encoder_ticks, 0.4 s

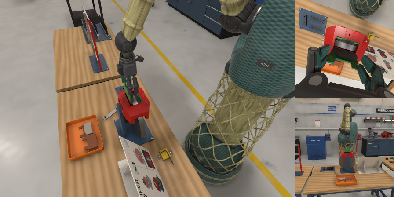R joints 145 9 -21 118 11 -25 -8, 603 -441 400, 1 0 -100, 40 92 0, 87. Torso joints 803. Base. Camera 986 34 944, -51 -47 -72, -68 73 1
3694,2154,1812,3396,2174,1758,1952,87,803,0,0,2048

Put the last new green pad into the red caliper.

3682,2156,1813,3393,2174,1764,1952,78,803,0,0,2048
